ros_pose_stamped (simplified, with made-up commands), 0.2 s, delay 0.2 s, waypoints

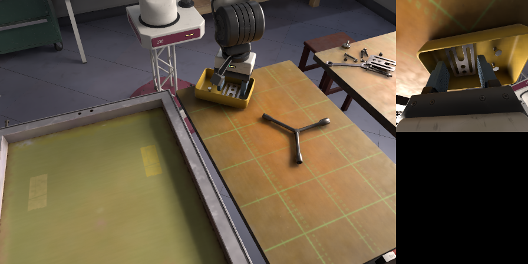R 925 -52 30, 0 0 -100, -67 -74 0, 55. Camera 1507 -395 602, -61 25 -75, 38 92 0
pose: {position: {x: 0.9254, y: -0.0522, z: 0.0301}, orientation: {x: 0.934, y: -0.359, z: 0.002, w: 0.001}}
gripper: {position: 0.0551}

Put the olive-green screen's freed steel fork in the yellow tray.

pose: {position: {x: 0.9215, y: -0.0513, z: 0.0581}, orientation: {x: 0.934, y: -0.358, z: 0.002, w: 0.001}}
gripper: {position: 0.0940}
